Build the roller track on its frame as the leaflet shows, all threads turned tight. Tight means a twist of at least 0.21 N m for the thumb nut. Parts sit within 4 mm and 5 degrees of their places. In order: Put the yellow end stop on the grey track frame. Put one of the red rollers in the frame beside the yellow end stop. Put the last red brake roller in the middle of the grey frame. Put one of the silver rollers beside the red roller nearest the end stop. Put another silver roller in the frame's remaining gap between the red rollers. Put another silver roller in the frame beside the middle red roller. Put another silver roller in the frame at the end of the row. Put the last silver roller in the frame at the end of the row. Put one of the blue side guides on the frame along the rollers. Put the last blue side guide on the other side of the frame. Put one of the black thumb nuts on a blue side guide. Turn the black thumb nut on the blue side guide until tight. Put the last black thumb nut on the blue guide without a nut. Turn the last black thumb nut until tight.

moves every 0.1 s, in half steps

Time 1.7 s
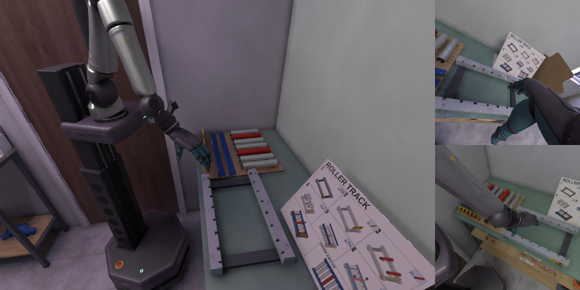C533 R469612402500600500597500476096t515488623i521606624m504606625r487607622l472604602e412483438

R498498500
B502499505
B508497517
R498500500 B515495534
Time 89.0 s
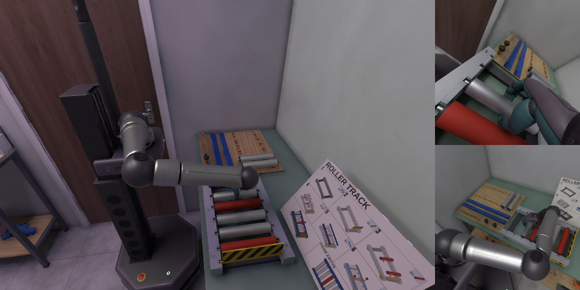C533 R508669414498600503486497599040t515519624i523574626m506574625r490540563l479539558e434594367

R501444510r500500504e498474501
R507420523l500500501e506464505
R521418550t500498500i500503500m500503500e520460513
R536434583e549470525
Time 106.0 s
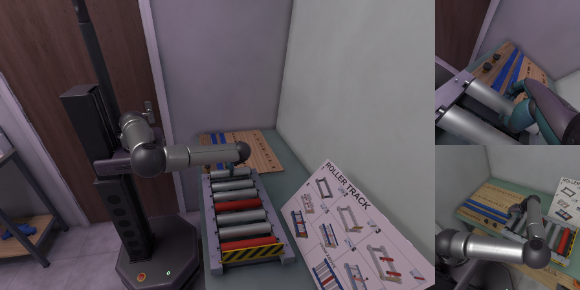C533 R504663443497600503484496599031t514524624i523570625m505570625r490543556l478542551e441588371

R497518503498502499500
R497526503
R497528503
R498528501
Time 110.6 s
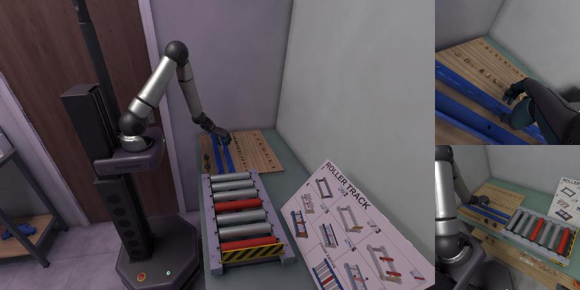C533 R497667514510599501599490514022t515528624i524566625m506565625r490540567l478539560e450535485

hold
R496516499502500499500t500501500i500499500m500499500r500500499
R494532500t501508498i499496499m500496499r500500498l500500498
R494542500t500503500i500499500m500499500r500500499l501500500
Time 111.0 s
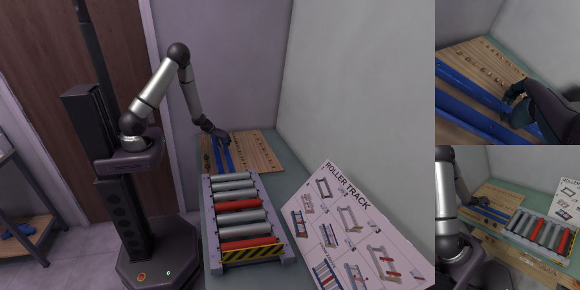C533 R497670514510599502599490514015t516533623i523563625m506563625r490540565l478539559e451536485

R496542499t500508498i500496499m500496499r500500498l501500498
R498530499t499501501i500497500m500496500r500500501l500500501
R499518498i500497500
R499508498t500500502i500498501m500497501l500500501
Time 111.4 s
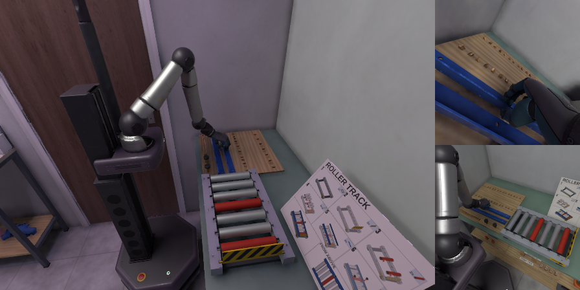C533 R497675514510599502599490513010t515535624i523560625m506559625r490540566l479539559e455541487

Rt500503501i500497501m500496501
Rt500505500i500496500m500496500
Rt500506500i500494500m500494500
Rt500506500i500494500m500495500
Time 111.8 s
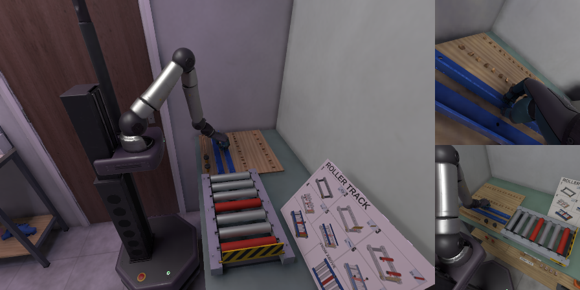C533 R497675514510599502599489513002t515538625i524555626m506555626r490540566l479539560e456542488

Rt500500499i500494500m500500499
Rt501510496i499496498m499495497r500500499l500500499
R497496497t502519493i498493496m499491495r500500497l500500497
R498484499t503525490i497491495m499489495l501500497
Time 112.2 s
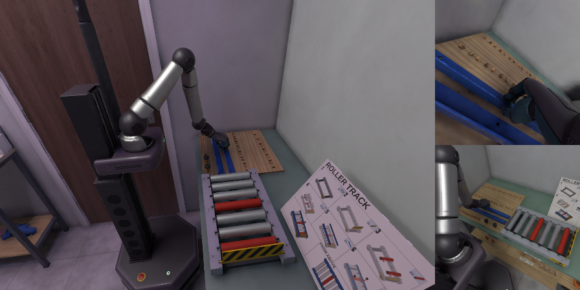C533 R496675514510599502599490513000t515540625i524554626m506554625r490540564l478539558e456542488

R499466498m499489494r500500497l501501497
R499444498i498489496r500500497l501501497
R499428498t502522491i498489495r500500497
R498426499m500488494r500500497l500500498
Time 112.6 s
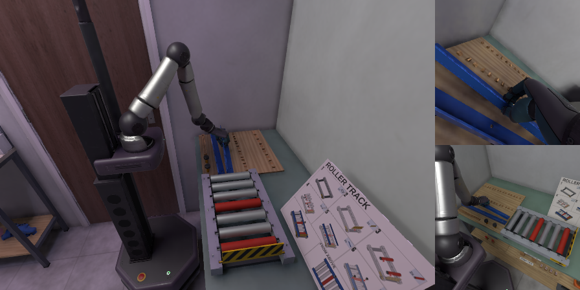C533 R497667514510599502599490513000t515541624i524555626m505554626r490540560l479540554e451536485

R498436499
R498458499r500501497l500500498
hold
hold
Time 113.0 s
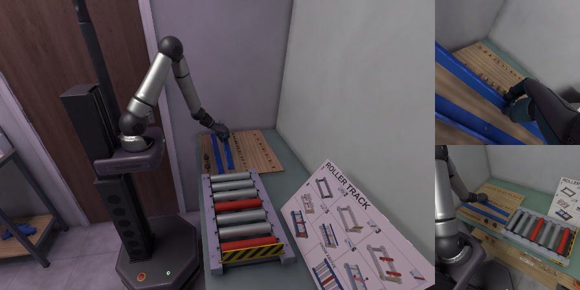C533 R497661514510599502599490513000t515541624i524555625m507554626r490541557l479540552e445530483

Rt502521491r499501499l500501499
hold
hold
Rr500501499l500501499
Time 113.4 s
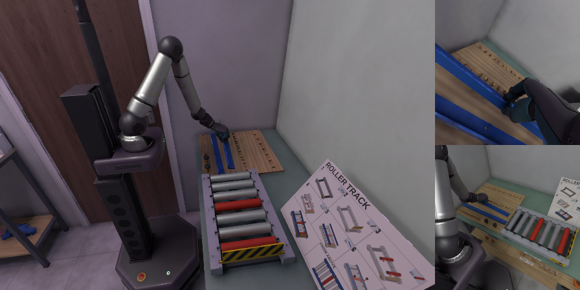C533 R497661514510599502599490513000t515541624i524555625m507554626r490542557l478541551e445530483

hold
R499498496
hold
hold
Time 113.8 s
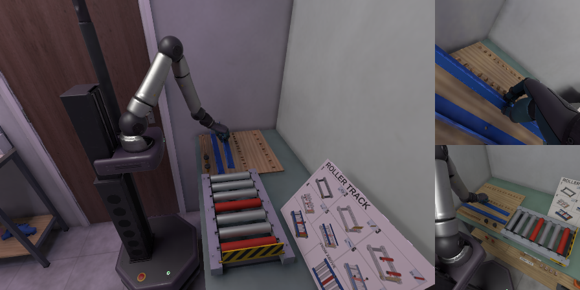C533 R497661514510599502599490514000t515541624i524555625m507554626r490542556l478542551e445530482

hold
R500480494499500498500
R502462487
R512444461
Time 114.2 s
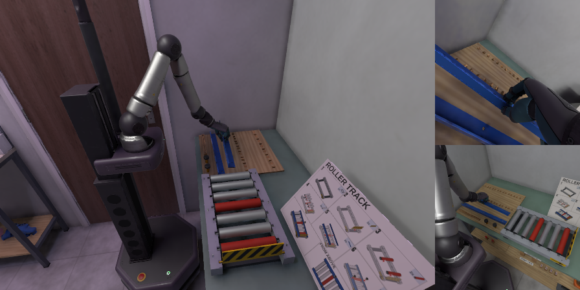C533 R497659513511599502599489513000t515541624i524555625m507554626r490542556l478542551e443528481

R520440434499500496500
R533452403497500497500
R540468385495498497500
R544482377495498497500
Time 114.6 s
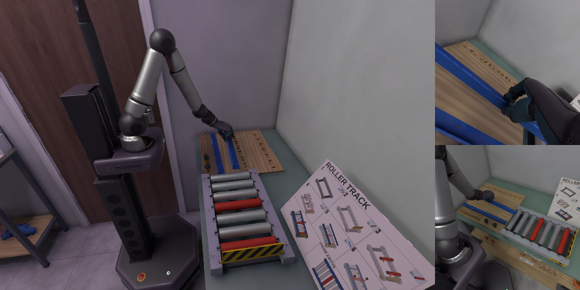C533 R503651498512599500598488514000t515541624i524555625m507554626r490542556l478542551e440523472

R545488373496498495500
R542492371496500495500
R542492371496500495500
R544490371496498495500
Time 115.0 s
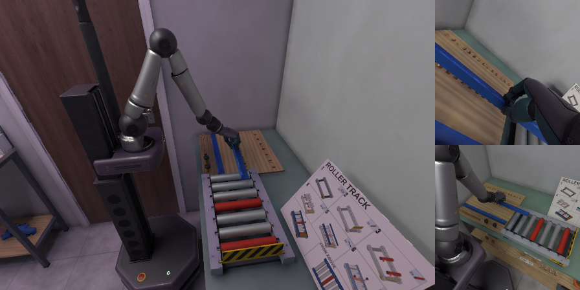C533 R510650477515599498598486515000t515541624i524555625m507554626r490542556l478542551e444522459

R544490371494498495500
R544492371
R542492371494498495500m499487492r500501500
R544492371
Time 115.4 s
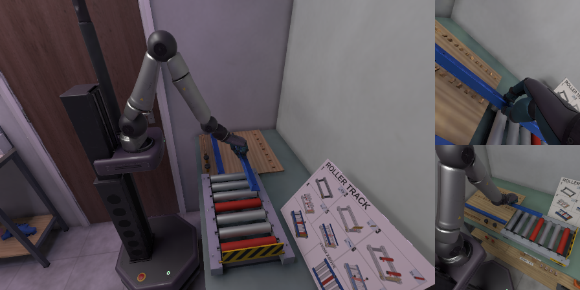C533 R517649458516599495597485516000t515541624i524555625m507554626r490542556l478542551e446522444

R544492371496498495500e503516395
R542492371496500495500e499520394
R544492371496500495500
R543492373496500495500
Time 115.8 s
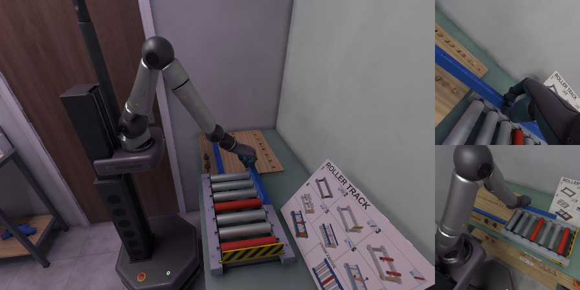C533 R525648437519598493597483517000t516541624i524555625m509554625r490543556l478542551e446525427

R545490373496500495500
R542490371494498495500
R542492371494498495500
R541498376496500495500
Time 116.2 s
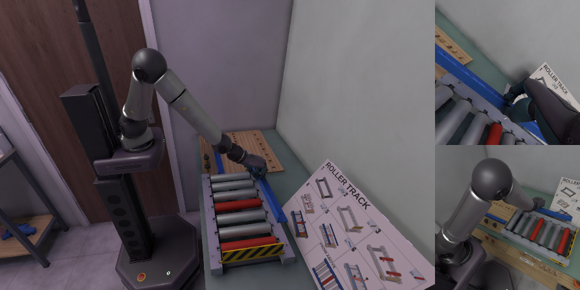C533 R532647416521597491596481519000t516541624i524555625m509554625r490543556l478542551e443531409

R538508387496500495500
R526522418
R515530450
R505526480
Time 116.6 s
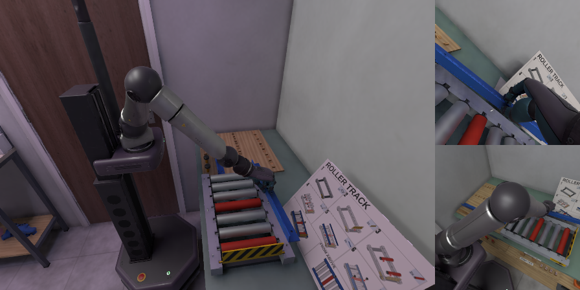C533 R538650400522597489596480519000t516541624i524555625m509554625r490543556l478542551e441540395

hold
R498502501499500498500
hold
Ri498490496m496487493
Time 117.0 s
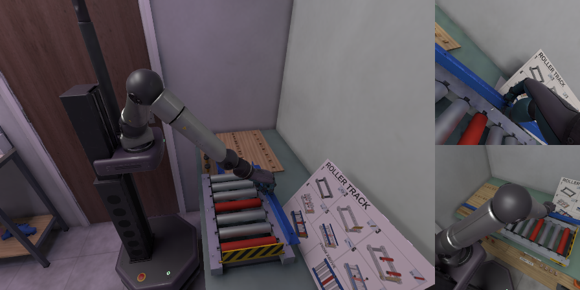C533 R538652400523597489596479519000t516541624i524555625m509554625r490543556l478542551e442542394

hold
hold
hold
R499496502
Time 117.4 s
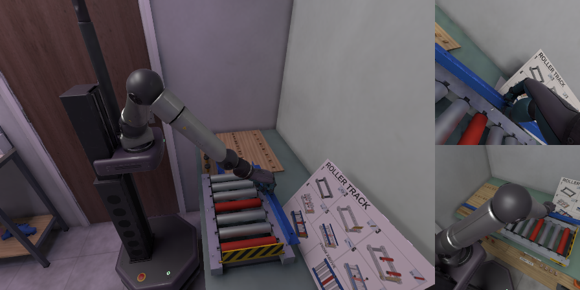C533 R538652400523597489596479519000t516541624i524555625m509554625r490543556l478542551e442542394

hold
R497496503
R497496503
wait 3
R497504503499498502500
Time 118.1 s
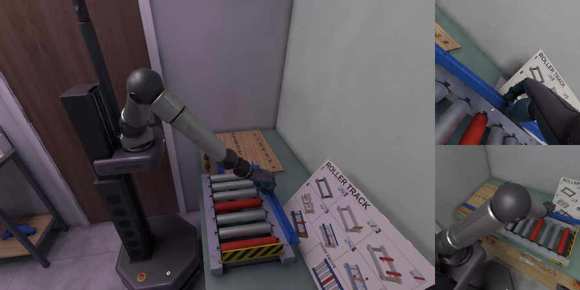C533 R538652400523597489596479519000t516541624i524555625m509554625r490543556l478542551e442541395

R495512504499496504500
R490520501501496504500
R487524498505498503500
R487526498
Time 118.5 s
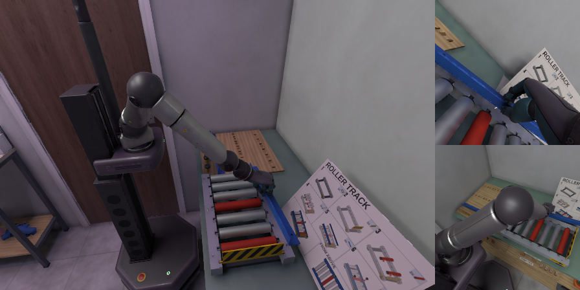C533 R537655400521597490596481521000t516541624i524555625m509554626r490543556l478542551e442544392

R489526499
R490520503502502499500
R490514501502504499500
R494510502i498491497m496486492
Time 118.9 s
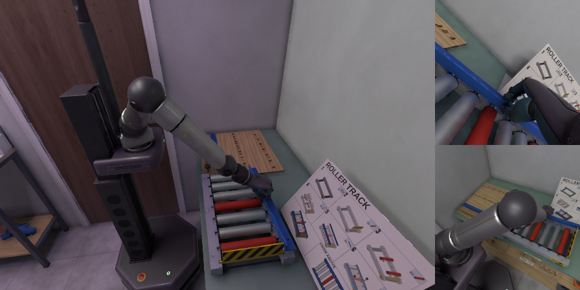C533 R536659400521597492596481520000t516541624i524555625m509554626r490543556l478542551e443546391

R498508501502500499500
R502508499504498501500m499487493
R503506497i498491496m504490495
R504504499504498501500
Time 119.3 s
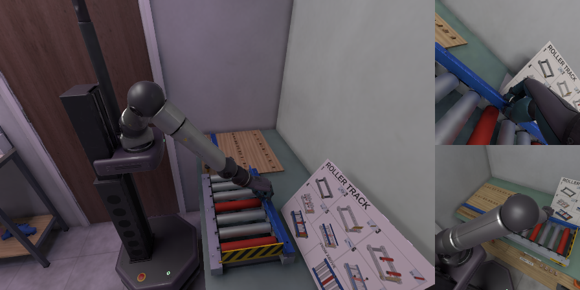C533 R536662400520598494596481519000t515541624i524555626m503554626r490543556l478542551e443549388

R502504499504498499500t501521491m503489494
R498504501504500499500m501488493
R496506499504502501500
R496506501504502505500
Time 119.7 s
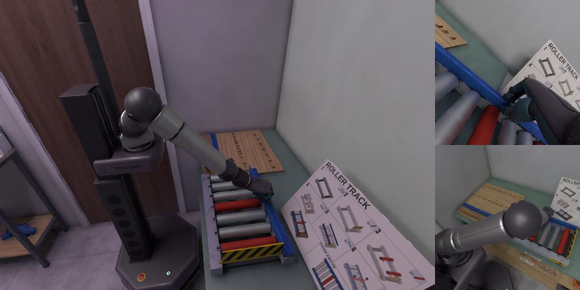C533 R536663400520598496596481519000t516541624i524555625m506554626r490543556l478542551e441552385

R498504501501502512500
hold
R499502502
hold
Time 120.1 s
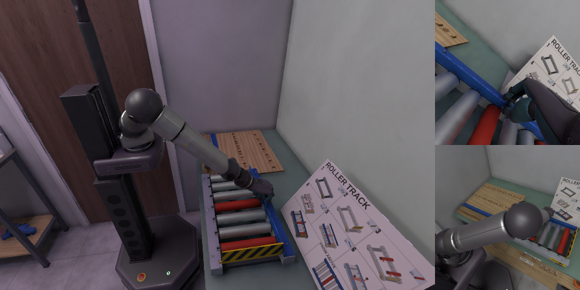C533 R536663399515599496597486518000t516541624i525555625m506554626r490543556l478542551e442552385

hold
R498496501
hold
Rt500520492i497490496m500487493
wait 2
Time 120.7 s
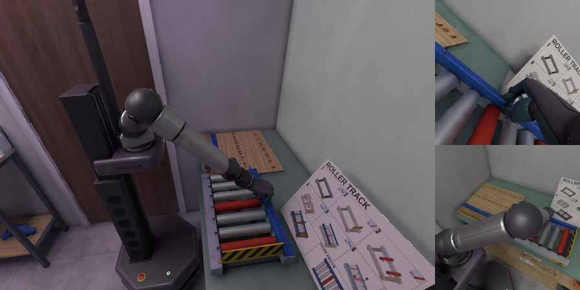C533 R536663399515599496597486518000t516541624i524555625m509554625r490543556l478542551e442552385

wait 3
Rm496487493
R499500502t500510496i499496498m498494497
R497502503t500499500i500501500m500501500
Rt500498500i500502500m501502500
R497502503501500502500t500496500i500504500m501504499
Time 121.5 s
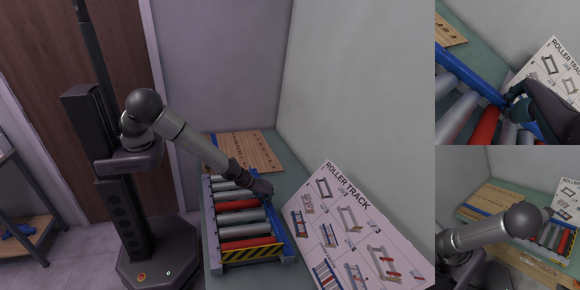C533 R536663399515599496597486518002t515540624i524556625m510556626r490543556l478542551e442552385

Rt500489500i500509500m501510499r500499502l500499502
Rt501488500i500509500m499509500r500497504l500499503
Rt501488500i500503500m499505500r500498506l501498506
Rt502491500m497500500r500499504l500499504
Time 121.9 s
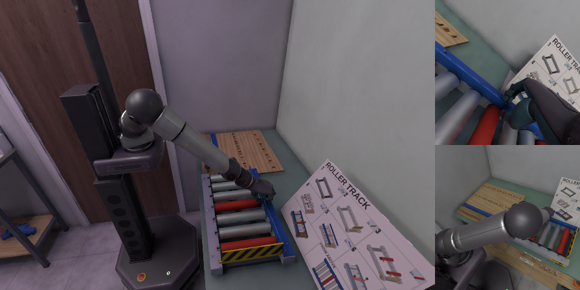C533 R536664399514599497597487518019t514531623i524565625m509565625r490540560l478540554e442552385

Rt502493501l500500502
Rr500500502l500500502
R496486501
R496468501t502495501i500502500m499502500r500500504l501499503
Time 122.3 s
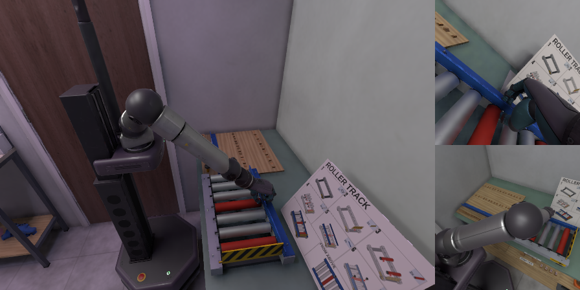C533 R536664399514599497597487518022t514527624i524563625m507564625r490540563l478540558e442552385

R493444512500508500500t502497501r500500502l501500501
R486424531500522500500t500502500r500500502l501500501
R479428550501534502500t499504500
R475448557501544502500
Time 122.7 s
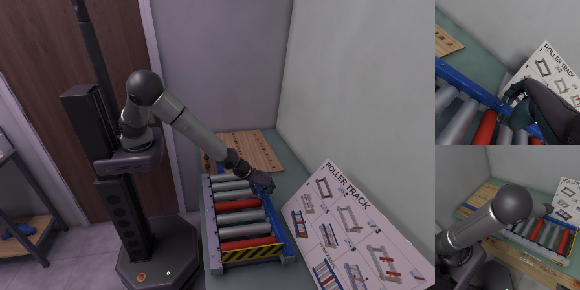C533 R534654403513599496599488509025t516526624i524565625m506566625r490540566l479539559e443539398

R473468558499548502500
R472480554498550501500t500501500
R472482554498550501500
R472488554500548500500
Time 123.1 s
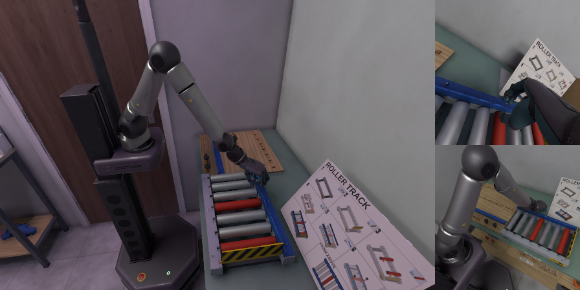C533 R530651412510599493598489486023t515528624i524565625m506566625r490540566l479539559e451528431

R472492556500548500500
R470498556499548502500
R471500558499548502500
R471500558499548502500
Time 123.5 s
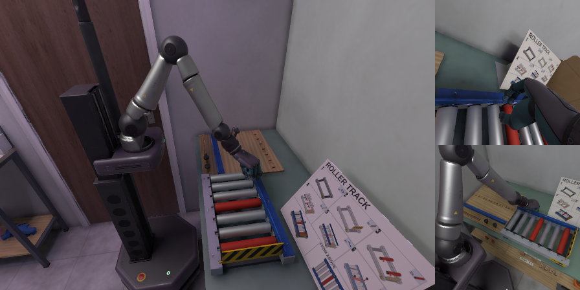C533 R525650422507599491589490456023t515528624i524565625m506566625r490540566l479539559e453528461

R473498558501548502500
R473498560500548500500
R473498564500548500500
R466498578502560501500e423652716
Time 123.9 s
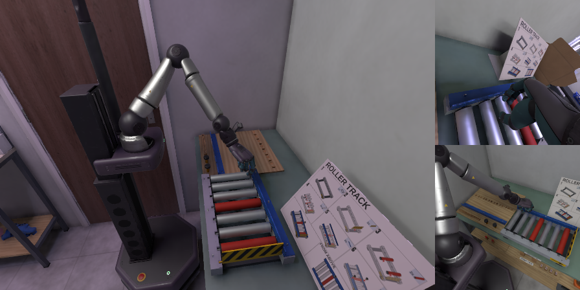C533 R520650432503600491574491433023t515528624i524565625m506566625r490540566l479539559e448541496

R459496597502576501500e402682703
R451494612502590499500e394686668
R445496620502598499500
R439498620502602499500
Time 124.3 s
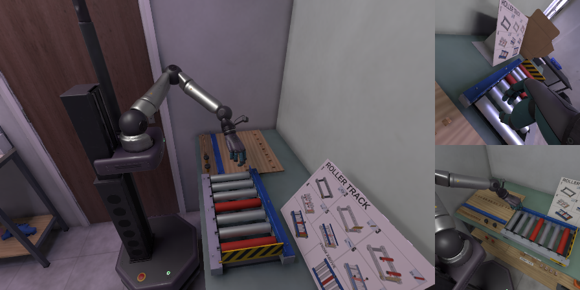C533 R513650449500600493536494407023t515528624i524565625m506566625r490540566l479539559e432569525

R439500620502602501500
R437502620502604501500
R437502620502604501500e496538509
R436502618504604501500e507524502
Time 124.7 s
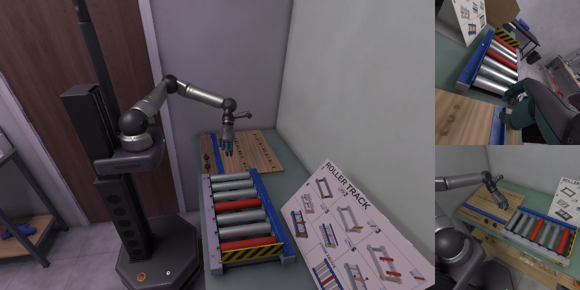C533 R503650470498600496478495403023t515528624i524565625m506566625r490540566l479539559e427581530

R436502618504602499500e512512499
R436502618504602499500e515494494
R436502618504602499500e518456484
R436510618504604499500e519440480
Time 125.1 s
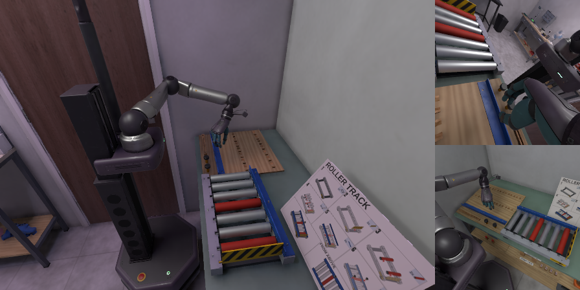C533 R493650490499600498428498430023t515528624i524565625m506566625r490540566l479539559e427581530

R438518618504602499500
R446544603502590499500
R457570583502572499500
R472580554502548501500
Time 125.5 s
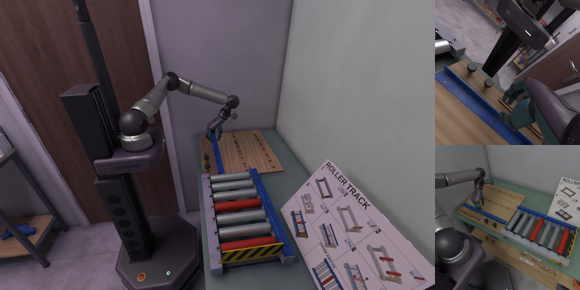C533 R484656508500600499403500475023t515528624i524565625m506566625r490540566l479539559e428576529

R483574528
R492550509502512501500
R496526499
Re501510502
